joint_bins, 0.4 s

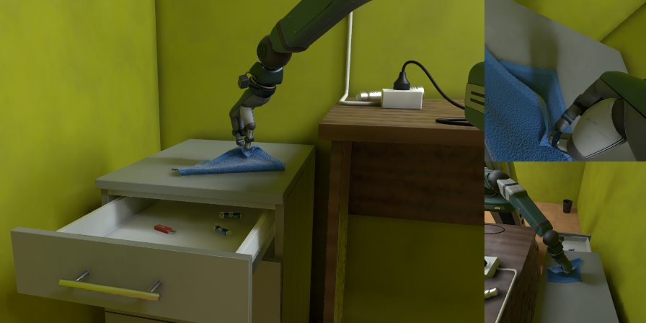R joints -52 75 44 32 0, 516 601 165, -8 -10 -99, 62 78 -13, 0, tips 16 38 123, 17 55 124, 7 45 63. Torso joints 476. Camera -507 321 361, 94 26 -22, 27 -96 0

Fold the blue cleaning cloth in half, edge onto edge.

137 142 105 125 126 0 128 128 128 128 128 128 128 128 128 128
